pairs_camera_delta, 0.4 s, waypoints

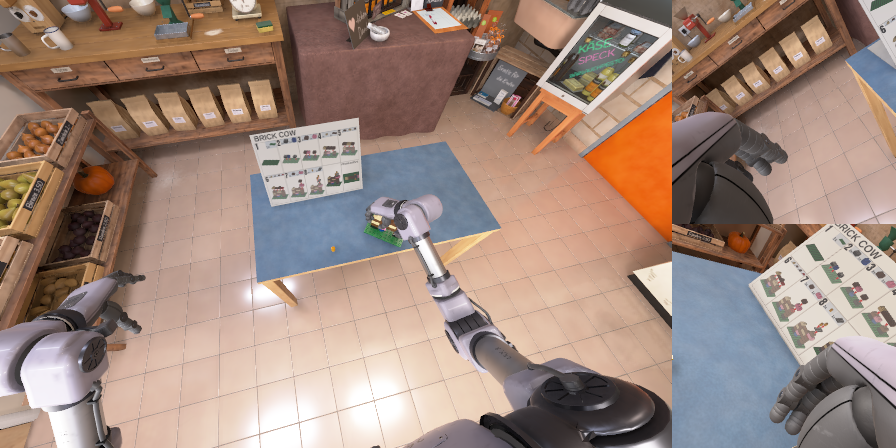R 143 -5 807, -5 45 89, -75 -61 26, 26, tips 15 26 124, 22 67 125, 5 67 126, -11 40 66, -27 37 59. L -457 180 510, 0 47 88, 39 81 -43, 96, tips 15 12 123, 26 -105 124, 5 -106 125, -16 -106 122, -40 -102 103. Base. Head -23 62. Camera 842, 0 -47 -88

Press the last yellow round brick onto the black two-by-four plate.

R: position x=-80 y=+45 z=+21 rotation rx=-0.3 ry=-13.6 rz=-28.5 grip=+1 thumb thumb_x=+0 thumb_y=+0 thumb_z=+0 index index_x=+0 index_y=+1 index_z=+0 middle middle_x=+0 middle_y=+0 middle_z=+0 ring ring_x=+0 ring_y=+0 ring_z=+0 little little_x=+0 little_y=+1 little_z=-1 | L: position x=+0 y=-1 z=+0 rotation rx=+0.0 ry=+0.1 rz=+0.0 | base forward=+0 left=+0 turn_left=+0.0 | head pan=+0.2 tilt=+0.0
